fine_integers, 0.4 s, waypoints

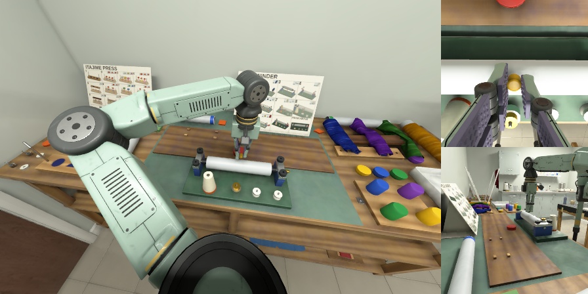R 613 -64 127, 1 0 -100, -11 -99 0, 14. Base. Head 2 45. Camera 237 3 530, 71 2 -71, 3 -100 0
61325,-6399,12662,31362,-1782,225,1356,0,0,0,315,7853

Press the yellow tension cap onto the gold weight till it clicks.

52794,-4798,12317,31344,-1781,39,46,-2,-3,0,312,7853
